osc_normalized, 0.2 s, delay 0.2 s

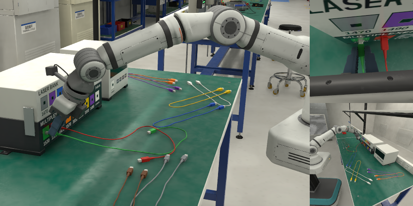R 589 637 68, 46 18 -87, 39 -92 1, 11. Base. Camera -304 1319 521, 59 -74 -32, -78 -63 3

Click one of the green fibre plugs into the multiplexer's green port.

[0.033, 0.012, -0.005, 0.000, 0.000, 0.000, 0.99, 0.000, 0.000, 0.000]
